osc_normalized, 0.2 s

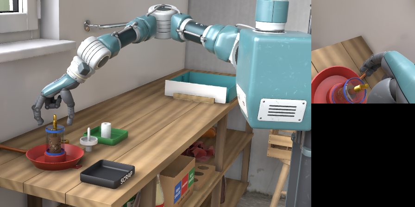R 604 -121 128, 1 -1 -100, 100 9 1, 65, tips 15 7 124, 23 87 125, 6 87 125, -10 40 66, -21 39 59. Base. Camera 306 1106 502, 1 -97 -25, -100 -2 4

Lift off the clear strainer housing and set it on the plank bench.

[-0.002, 0.001, -0.108, -0.007, 0.006, -0.093, -0.25, 0.000, 0.024, 0.000, 0.000, -0.030, 0.000, 0.000, -0.024, 0.000, 0.000, 0.000, 0.000, 0.000, 0.000, 0.000, 0.000, 0.000, 0.000]
